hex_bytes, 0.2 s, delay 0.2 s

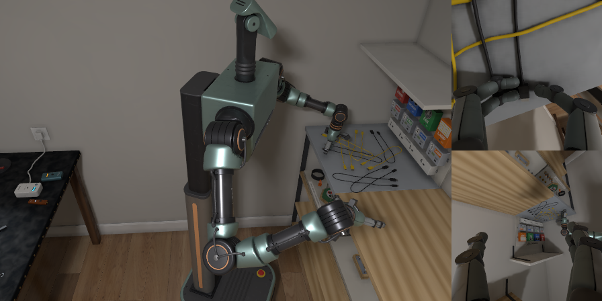R 397 785 729, 54 58 61, -75 0 66, 126, tips 0 -75 146, 12 74 147, -12 74 147. L 527 1095 1449, -9 99 5, -48 0 -88, 22, tips 0 20 130, 12 -19 130, -12 -19 131. Base. Camera 1096, 0 60 80, 100 0 0

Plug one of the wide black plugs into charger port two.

8008008008008008000008008008008008008008008008007F8805827800800800D3E800800800800800800800800800800800800
